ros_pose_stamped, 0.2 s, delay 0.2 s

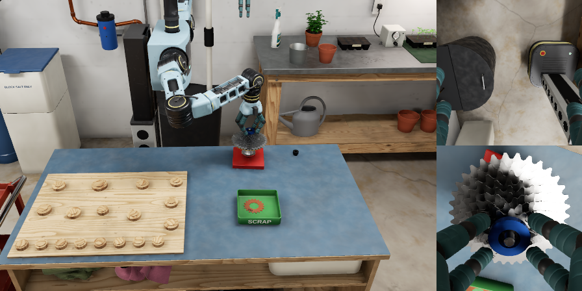R 386 -358 157, 0 0 -100, 94 34 0, 32, tips 19 -24 131, 19 24 131, -19 25 131, -19 -24 131. L 383 422 397, 0 0 -100, 0 -100 0, 112, tips 19 66 131, 19 -66 131, -19 -66 131, -19 66 131. Base. Camera 277 -1733 1031, -1 82 -57, 100 1 0
right_pose: {position: {x: 0.3861, y: -0.3577, z: 0.1567}, orientation: {x: 0.575, y: 0.818, z: -0.001, w: 0.003}}
right_gripper: {position: 0.0323}
right_thumb: {thumb_x: 0.0187, thumb_y: -0.0242, thumb_z: 0.1309}
right_index: {index_x: 0.0186, index_y: 0.0243, index_z: 0.1310}
right_middle: {middle_x: -0.0186, middle_y: 0.0245, middle_z: 0.1314}
right_ring: {ring_x: -0.0186, ring_y: -0.0242, ring_z: 0.1309}
left_pose: {position: {x: 0.3825, y: 0.4216, z: 0.3974}, orientation: {x: 1.000, y: 0.001, z: -0.001, w: 0.001}}
left_gripper: {position: 0.1117}
left_thumb: {thumb_x: 0.0186, thumb_y: 0.0661, thumb_z: 0.1311}
left_index: {index_x: 0.0186, index_y: -0.0661, index_z: 0.1310}
left_middle: {middle_x: -0.0186, middle_y: -0.0661, middle_z: 0.1310}
left_ring: {ring_x: -0.0186, ring_y: 0.0661, ring_z: 0.1310}
base: {forward: 0.0000, left: 0.0000, turn_left: 0.000}

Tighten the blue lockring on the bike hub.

right_pose: {position: {x: 0.3865, y: -0.3576, z: 0.1568}, orientation: {x: 0.062, y: 0.998, z: -0.002, w: 0.000}}
right_gripper: {position: 0.0326}
right_thumb: {thumb_x: 0.0188, thumb_y: -0.0241, thumb_z: 0.1310}
right_index: {index_x: 0.0186, index_y: 0.0248, index_z: 0.1310}
right_middle: {middle_x: -0.0186, middle_y: 0.0244, middle_z: 0.1315}
right_ring: {ring_x: -0.0186, ring_y: -0.0240, ring_z: 0.1309}
left_pose: {position: {x: 0.3825, y: 0.4217, z: 0.3974}, orientation: {x: 1.000, y: 0.001, z: -0.001, w: 0.000}}
